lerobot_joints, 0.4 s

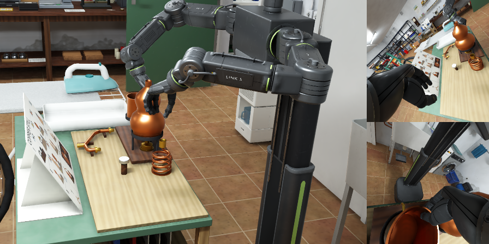R joints 90 62 -118 97 116 -70 -111, 408 -303 176, 11 -11 -99, -69 70 -16, 0, tips 13 31 104, 18 43 106, 3 43 105, -11 39 102, -23 41 92. L joints 84 72 -81 104 108 -55 -29, 513 265 360, 5 -8 -100, -57 82 -9, 22, tips 13 -22 104, 18 -57 105, 3 -57 105, -11 -57 102, -23 -59 92. Torso joints 917. Base. Camera 870 1462 856, -31 -87 -39, -95 31 6
{"right_j1.pos": 89.8, "right_j2.pos": 62.0, "right_j3.pos": -117.8, "right_j4.pos": 96.7, "right_j5.pos": 116.0, "right_j6.pos": -69.8, "right_j7.pos": -111.2, "right_grip.pos": 0, "right_thumb_x.pos": 13.2, "right_thumb_y.pos": 31.2, "right_thumb_z.pos": 104.3, "right_index_x.pos": 18.3, "right_index_y.pos": 43.1, "right_index_z.pos": 105.7, "right_middle_x.pos": 3.1, "right_middle_y.pos": 42.9, "right_middle_z.pos": 105.3, "right_ring_x.pos": -10.5, "right_ring_y.pos": 38.9, "right_ring_z.pos": 102.5, "right_little_x.pos": -23.3, "right_little_y.pos": 40.7, "right_little_z.pos": 92.0, "left_j1.pos": 84.3, "left_j2.pos": 71.7, "left_j3.pos": -81.2, "left_j4.pos": 103.6, "left_j5.pos": 108.1, "left_j6.pos": -55.3, "left_j7.pos": -29.1, "left_grip.pos": 27, "left_thumb_x.pos": 12.6, "left_thumb_y.pos": -22.4, "left_thumb_z.pos": 104.2, "left_index_x.pos": 17.7, "left_index_y.pos": -56.7, "left_index_z.pos": 105.4, "left_middle_x.pos": 3.0, "left_middle_y.pos": -56.9, "left_middle_z.pos": 105.1, "left_ring_x.pos": -10.6, "left_ring_y.pos": -56.9, "left_ring_z.pos": 102.0, "left_little_x.pos": -23.3, "left_little_y.pos": -58.7, "left_little_z.pos": 92.2, "t1.pos": 917.3, "forward.pos": 0.0, "left.pos": 0.0, "turn_left.pos": 0.0}

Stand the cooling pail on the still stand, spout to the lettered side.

{"right_j1.pos": 89.8, "right_j2.pos": 62.0, "right_j3.pos": -117.8, "right_j4.pos": 96.7, "right_j5.pos": 115.9, "right_j6.pos": -69.7, "right_j7.pos": -111.2, "right_grip.pos": 26, "right_thumb_x.pos": 13.2, "right_thumb_y.pos": 21.6, "right_thumb_z.pos": 104.2, "right_index_x.pos": 18.1, "right_index_y.pos": 60.3, "right_index_z.pos": 105.1, "right_middle_x.pos": 3.7, "right_middle_y.pos": 54.7, "right_middle_z.pos": 105.3, "right_ring_x.pos": -10.5, "right_ring_y.pos": 52.9, "right_ring_z.pos": 102.4, "right_little_x.pos": -23.3, "right_little_y.pos": 55.8, "right_little_z.pos": 91.9, "left_j1.pos": 84.3, "left_j2.pos": 71.7, "left_j3.pos": -81.2, "left_j4.pos": 103.6, "left_j5.pos": 108.1, "left_j6.pos": -55.3, "left_j7.pos": -29.1, "left_grip.pos": 27, "left_thumb_x.pos": 12.5, "left_thumb_y.pos": -22.3, "left_thumb_z.pos": 104.2, "left_index_x.pos": 17.7, "left_index_y.pos": -56.7, "left_index_z.pos": 105.4, "left_middle_x.pos": 3.1, "left_middle_y.pos": -57.0, "left_middle_z.pos": 105.0, "left_ring_x.pos": -10.6, "left_ring_y.pos": -57.0, "left_ring_z.pos": 102.0, "left_little_x.pos": -23.3, "left_little_y.pos": -58.8, "left_little_z.pos": 92.2, "t1.pos": 917.3, "forward.pos": 0.0, "left.pos": -0.1, "turn_left.pos": 0.0}
